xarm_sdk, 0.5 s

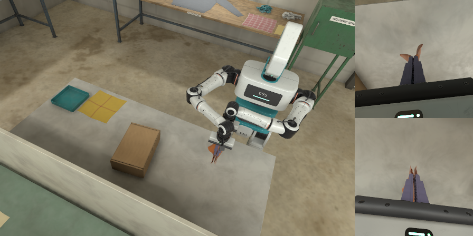R 502 -126 193, -6 -1 -100, 5 -100 0, 5. L 395 -132 193, 6 0 -100, -5 100 0, 2. Base. Camera 1293 -112 1327, -62 -22 -75, -40 91 7
right.set_servo_cartesian([501.7, -126.4, 192.5, 179.7, 3.7, 3.0])
right.set_gripper_position(33)
left.set_servo_cartesian([394.7, -131.6, 192.5, -180.0, 3.6, -177.3])
left.set_gripper_position(14)
base.move(0.0, 0.0, 0.0)

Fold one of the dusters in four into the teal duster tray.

right.set_servo_cartesian([501.3, -127.5, 192.7, 179.8, 3.6, 3.1])
right.set_gripper_position(16)
left.set_servo_cartesian([394.3, -132.6, 192.6, -180.0, 3.6, -177.3])
left.set_gripper_position(0)
base.move(-5.2, 0.1, -6.0)
